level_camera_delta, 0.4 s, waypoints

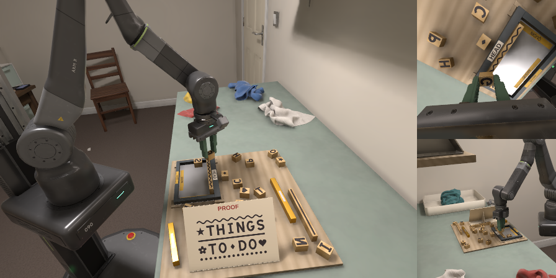R -35 436 620, 0 100 0, -76 0 -65, 27. Base. Camera 519, -5 53 85, 100 9 0

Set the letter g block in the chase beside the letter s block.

R462509494501567500497 B500500500
